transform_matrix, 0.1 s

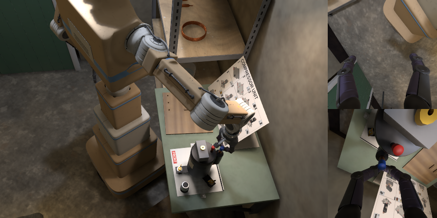R 199 -591 1023, 2 0 -100, -3 100 0, 0, tips 0 -6 144, 0 2 142. L 40 356 727, 7 6 -100, -69 -72 -9, 126, tips 0 74 146, 0 -73 147. Base. Camera -378 -857 2181, 35 42 -84, 81 -59 4
right matrix: -1.000 -0.026 0.016 0.199 -0.026 1.000 0.003 -0.591 -0.016 0.002 -1.000 1.023; gripper: 0.000; thumb: 0.000 -0.006 0.144; index: 0.000 0.002 0.142
left matrix: 0.725 -0.686 0.067 0.040 -0.689 -0.722 0.062 0.356 0.006 -0.091 -0.996 0.727; gripper: 0.126; thumb: 0.000 0.074 0.146; index: 0.000 -0.073 0.147
base: 0.000 0.000 0.000

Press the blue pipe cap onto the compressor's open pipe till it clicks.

right matrix: -1.000 -0.023 0.003 0.191 -0.023 1.000 0.001 -0.592 -0.003 0.001 -1.000 1.020; thumb: 0.000 -0.006 0.146; index: 0.000 0.006 0.146
left matrix: 0.725 -0.686 0.068 0.040 -0.689 -0.722 0.062 0.356 0.007 -0.092 -0.996 0.727; thumb: 0.000 0.075 0.146; index: 0.000 -0.074 0.147
